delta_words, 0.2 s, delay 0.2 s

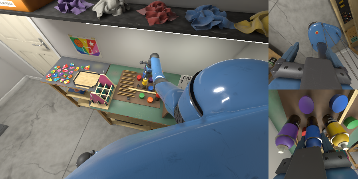R 110 760 654, -27 96 -1, 4 0 -100, 51. L -261 856 -47, 0 100 0, 86 0 51, 94. Base. Head -28 58. Camera 1741, 0 85 53, 100 0 0

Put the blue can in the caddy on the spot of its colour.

R left 39 up 53 near 12 ccw 7 tipright 1 close 10 L right 0 B500500500 E500500
